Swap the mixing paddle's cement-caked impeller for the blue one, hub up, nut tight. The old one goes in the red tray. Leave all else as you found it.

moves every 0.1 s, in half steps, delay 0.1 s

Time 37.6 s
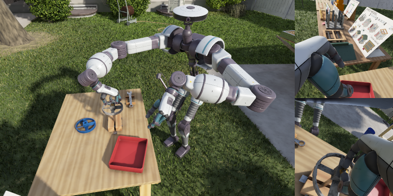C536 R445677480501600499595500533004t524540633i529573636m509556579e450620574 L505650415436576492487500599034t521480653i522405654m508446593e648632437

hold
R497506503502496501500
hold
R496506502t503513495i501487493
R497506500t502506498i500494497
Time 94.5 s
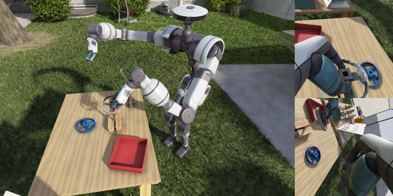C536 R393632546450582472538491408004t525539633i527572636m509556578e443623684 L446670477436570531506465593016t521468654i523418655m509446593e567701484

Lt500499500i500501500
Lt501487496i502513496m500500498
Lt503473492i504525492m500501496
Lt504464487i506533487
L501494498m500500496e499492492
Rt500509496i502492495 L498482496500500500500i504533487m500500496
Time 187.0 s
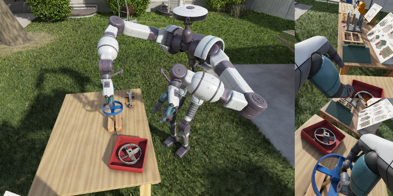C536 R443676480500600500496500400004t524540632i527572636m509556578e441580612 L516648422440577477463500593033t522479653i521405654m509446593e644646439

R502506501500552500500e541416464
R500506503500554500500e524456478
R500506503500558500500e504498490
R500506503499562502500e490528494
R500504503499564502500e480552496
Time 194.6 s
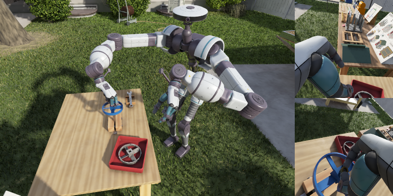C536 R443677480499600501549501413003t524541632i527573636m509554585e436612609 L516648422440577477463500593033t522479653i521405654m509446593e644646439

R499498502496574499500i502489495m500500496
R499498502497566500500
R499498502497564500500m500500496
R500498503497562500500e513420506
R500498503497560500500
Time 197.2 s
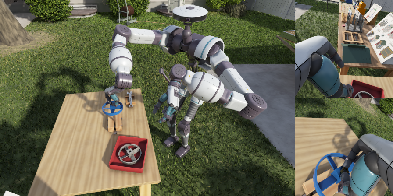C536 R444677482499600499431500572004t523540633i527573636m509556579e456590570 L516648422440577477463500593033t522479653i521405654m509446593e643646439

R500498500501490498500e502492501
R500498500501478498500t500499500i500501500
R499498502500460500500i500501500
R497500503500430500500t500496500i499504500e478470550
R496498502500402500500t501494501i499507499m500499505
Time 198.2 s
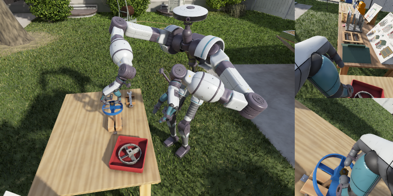C536 R443677482499600501407500464014t524534633i526582635m509555588e444582599 L516648422440577477463500593033t522479653i521405654m509446593e643646439

R497498497498394499500e472512587
R498496496497408497500m500500502e483502565
R500502497497422497500
R498500496497432497500e487520534
R498498496497436497500
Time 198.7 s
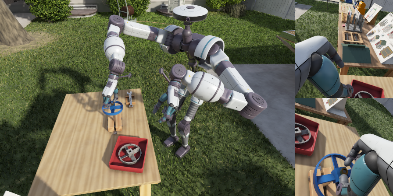C536 R443677481499600501462500408013t524534633i526582635m509554593e440585614 L516648422440577477463500593033t522479653i521405654m509446593e643646439

R497498497498440499500
R498500499500442497500e477584520
R497500497500442497500
R497504500500440497500
R500500497500434497500
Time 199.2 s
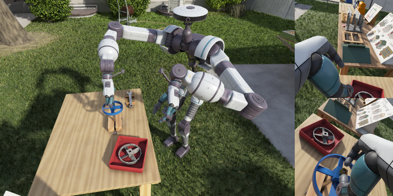C536 R443677480499600500518500402013t524534633i526582635m509554593e435602617 L516648422440577476463500593033t522479653i521405654m509446593e643646439

R503500497501428498500
R504500495501424498500e506560450
R504502495500416500500
R503502497500406500500e522540408
R504506498503396500500
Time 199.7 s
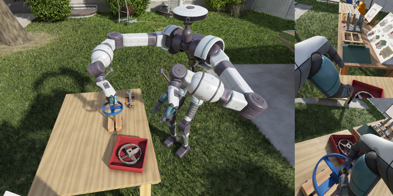C536 R443677480499600499577500436013t524534633i526582635m509554593e437617604 L516648422440577476463500593033t522479653i521405654m509446593e643646439

R505502497504388501500e546514368
R505502497504384501500
R507502498504382501500e568492361
R506500500504410501500
R504496501505454504500
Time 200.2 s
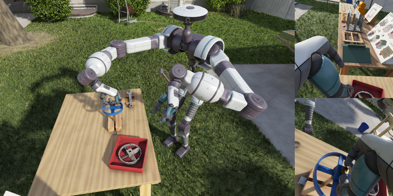C536 R444678479501600498598499518013t524534633i526582635m509554593e449619575 L516648422440577476463500593033t522479653i521405654m509446593e643646439

R500498503505488504500
hold
hold
hold
R501500498500496500500
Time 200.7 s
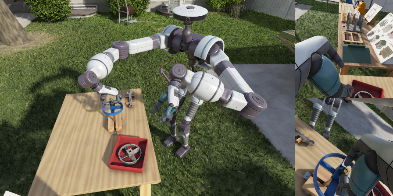C536 R444677480500600500596500528013t524534633i526582635m509554593e451618572 L516648422440577477463500593033t522479653i521405654m509446593e643646439

R501500498500482500500t500503500i501496500
R502500501500470500500t500505500i501495500
R503500500502476501500i501495500
R500500500502492501500i500495500
R500500500500508500500i500495500
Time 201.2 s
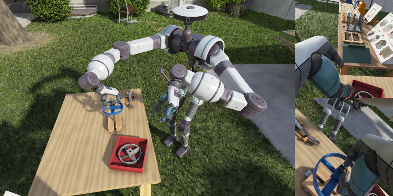C536 R445677480500600500591500542007t524539633i527577635m509554593e453618569 L516648422440577477463500593033t522479653i521405654m509446593e643646439

R498500499500518500500t499496500i500495500
R497500500500536500500t500499499i500498499e481500531
R497500497500558500500t500504498i501495497m500500497
R493502499500586500500t501509496i502492495m500499496e450502589
R493502499498606499500
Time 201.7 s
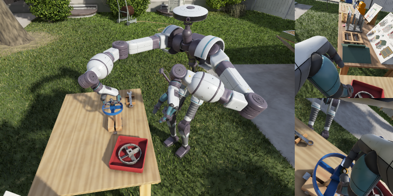C536 R445677479499600501599501513005t524539632i527574635m509555591e447619578 L517648422440577477463500593033t522479653i521405654m509446593e644646439

R492500501496616499500t501509497i502490496m500500496e439496638
R493500502496618499500m500500496
R495500503496610499500m500500496e461474625
R496502505497600497500m500500496
R497502503497588497500m500500496e483450581
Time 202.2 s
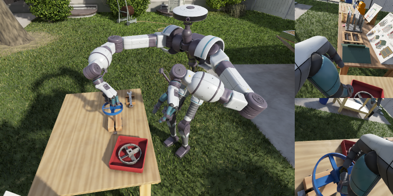C536 R443677479499600502562502422003t525540632i527574636m509554585e436614607 L516648422440577477463500593033t522479653i521405654m509446593e644646439

R497502503496578499500
R500502503496570499500m500500496
R500502503496566499500e503430527
R502502501497564500500
R502502501499562502500m500502499
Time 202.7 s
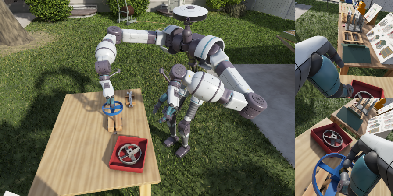C536 R443677480500600500505500400003t525540632i527573636m509554579e436598616 L516648422440577477463500593033t522479653i521405654m509446593e643646439

R502502501500560500500e512444495
R502502501500560500500
R503502503500564500500
R503502503499570502500
R504502501499572502500
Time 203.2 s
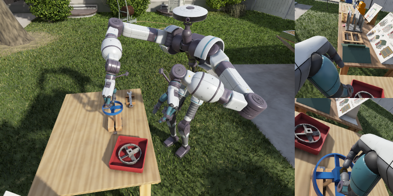C536 R443677481501600500453500412004t524540632i527573636m509556579e439587613 L516648422440577477463500593033t522479653i521405654m509446593e643646439

R504502501502584501500e519482442
R504502501502598501500
R506500500502610501500e536480401
R506502500502616501500
R506500500502620501500e547500382
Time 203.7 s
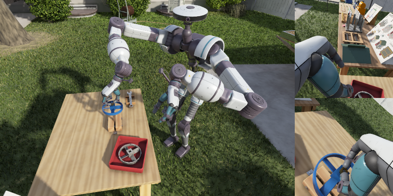C536 R443677482501600499403501477004t524540633i527573636m509556579e445584595 L516648422440577476463500593033t522479653i521405654m509446593e643646439

R505502497502620501500
R505502497504620501500e549526389
R505502497504620501500
R504502495504594501500e538532422
R503502497503550500500
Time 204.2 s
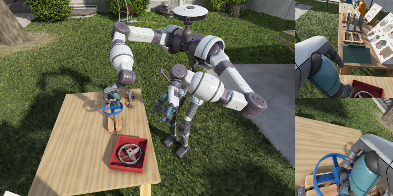C536 R444677482500600499426500567004t524540632i527573636m509556579e455591572 L516648422440577476463500593033t522479653i521405654m509446593e643646439

hold
hold
R500502497
Rt501506498i501492496
Rt500502500i500497499
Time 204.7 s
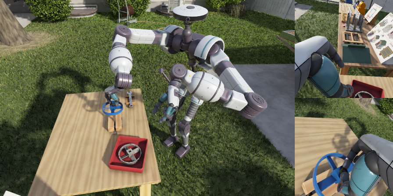C536 R444677482500600500431500572004t524540632i527573636m509556579e456591570 L516648422440577477463500593033t522479653i521405654m509446593e643646439

Rt500499500i500501500
R500502497500498500500
R498502499500492500500t500498500i500501500
R498500499500478500500i500501500
R499498502500460500500t500496500i500503500
R497498500500428500500t500494500i499508499m500499504e478470550
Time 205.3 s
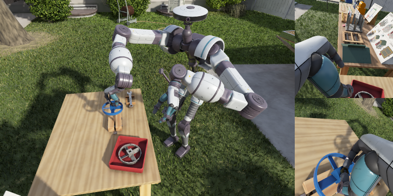C536 R444677481500600500421500561008t524538632i527576636m509556579e454590573 L516648422440577477463500593033t522479653i521405654m509446593e644646439

R496498502500402500500t501496501m500500507
R496494502499386502500t500499501i499504500m500500507e457468598
R496498502499382502500i499500500m500500507e455480607
R496498499498382499500t500501500m500499506e455490612
R495496496498384499500m499499506e460500611
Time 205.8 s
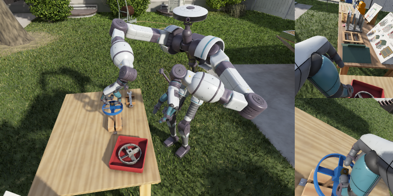C536 R444677481499600501401499483014t524534633i526582636m509555588e446584594 L516648422440577477463500593033t522479653i521405654m509446593e644646439

R497502497498388499500
R497498497497394497500m500500502e472512587
R496500499497406497500e483502565
R497498497497422497500
R498496496497434497500
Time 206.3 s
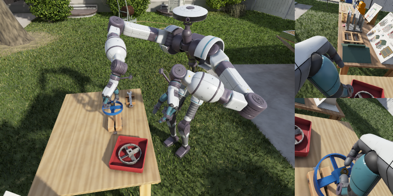C536 R443677481499600501457500410013t524535633i526582635m509554593e440585612 L516647422440577476463500593033t522479653i521405654m509446593e643646439

R500502497497438497500
R497500497497438497500e486542519
R497500497498440499500e488544511
R497500497500442497500e489552501
R500502497501442498500
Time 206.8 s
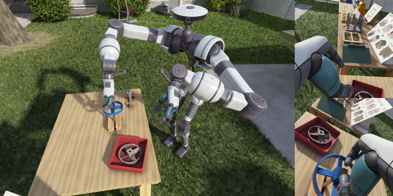C536 R443677480499600500503500400013t524535633i526582635m509555593e437595616 L516648422440577476463500593033t522479653i521405654m509446593e643646439

R500500497501436498500
R501500498501428498500e495578472
R501502498500424497500
R503502497501414498500e512560431
R503502497501406498500
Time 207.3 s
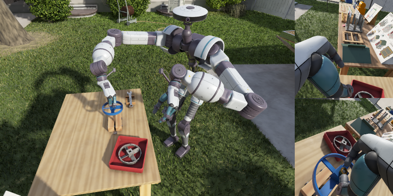C536 R443677480499600499558500419013t524535633i526582635m509555593e436613608 L516648422440577476463500593033t522479653i521405654m509446593e643646439

R505502497503396500500e533532386
R505506497503388500500
R505504497503384503500e558506360
R506502500503382503500
R506500502504410501500
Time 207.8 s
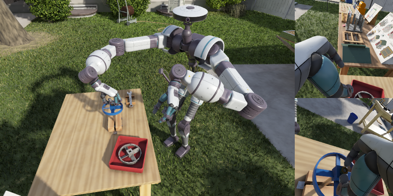C536 R444677479500600498600500498013t524535633i526582635m509555593e447618579 L516648422440577476463500593033t522479653i521405654m509446593e643646439

R504500501506454502500
hold
R497498503503500503500
hold
R501502498502498501500t500501500i500498500e503492497
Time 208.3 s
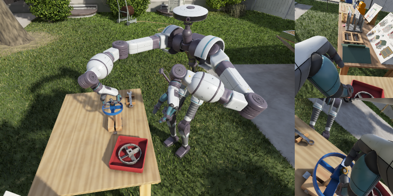C536 R444677480500600500596500528013t524535633i526582635m509555593e451618572 L516648422440577476463500593033t522479653i521405654m509446593e643646439

R501500498502490501500t500504500i501495500
R501500498502486501500i501495500
Ri501495500
R499500502500500500500t500502500i500495500
R499500502500510500500i500495500
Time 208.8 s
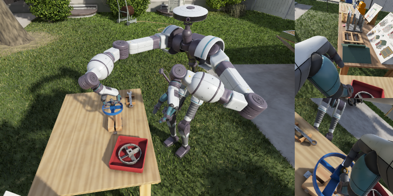C536 R445677479500600500594500534006t524539633i527575636m509555593e452617570 L516648422440577477463500593033t522479653i521405654m509446593e643646439

R499500502500520500500t500498500i500499500
R497502500500538500500t501502498i501496497m500500498
R496502499500560500500t501506497i502493496m500499496e465502562
R494502500498586499500t501509496i502491495
R494500500497606500500m500500496e442494619
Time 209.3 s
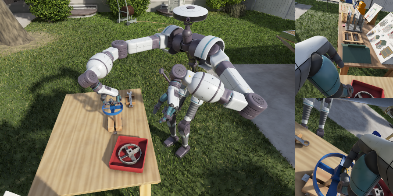C536 R445678479499600501600501495004t525540632i527574635m509554589e446618582 L516648422440577477463500593033t522479653i521405654m509446593e643646439

R493500502496616499500t500509497i501489496m500500496
R493500502496614499500m500500496e455474631
R495500503497604497500m500500496
R496500502497594497500i502489495m500500496e479450591
R496502502496584499500
